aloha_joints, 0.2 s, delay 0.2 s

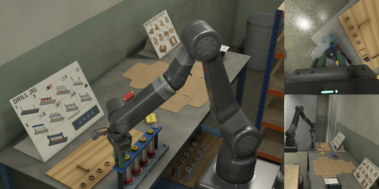R joints -42 32 96 0 52 167, 429 246 159, 0 0 -100, 82 -57 0, 33. Torso joints 490. Base. Camera -183 1198 1147, 41 -75 -53, -88 -48 0
[-0.734, 0.554, 1.677, 0.001, 0.911, 2.910, 0.30, 0.490, 0.000, 0.000, 0.000]

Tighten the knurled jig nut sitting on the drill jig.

[-0.736, 0.555, 1.676, 0.000, 0.912, 2.877, 0.43, 0.490, 0.000, 0.000, 0.000]
